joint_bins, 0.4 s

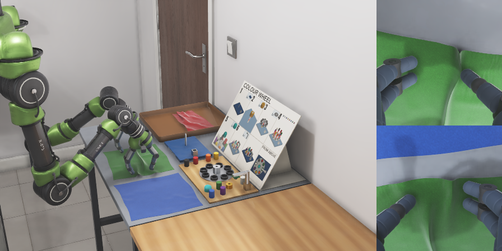R joints -21 1 126 -15 -91 -161, 467 -101 25, -2 1 -100, -100 5 2, 59, tips 0 -38 145, 12 38 147, -12 37 147. L joints -22 2 125 -14 -90 -162, 473 95 25, -2 0 -100, 100 2 -2, 54, tips 0 36 145, 12 -35 146, -12 -35 147. Torso joints 507. Base. Camera 15 -1817 972, 32 86 -40, 93 -36 -2

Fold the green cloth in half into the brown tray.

127 128 126 126 130 128 109 128 129 128 128 127 128 128 128 128 130 130 124 129 130 127 85 128 124 128 128 133 128 128 133 128 128 128 128 128
